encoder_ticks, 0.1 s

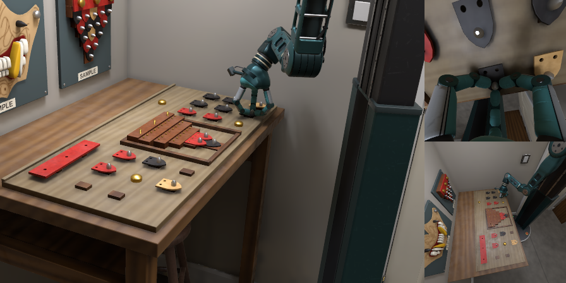R joints 84 4 91 39 -105 79, 179 -292 24, 0 0 -100, -91 -41 0, 18, tips 0 -18 136, 15 8 136, -15 9 136. Torso joints 811. Base. Camera 329 1295 601, -2 -92 -39, -100 -1 7
3002,2097,3079,2494,848,2952,18,0,-18,136,15,8,136,-15,9,136,811,0,0,2048

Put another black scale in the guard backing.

3001,2097,3077,2493,849,2951,9,0,-13,137,11,7,137,-11,7,137,811,0,0,2048
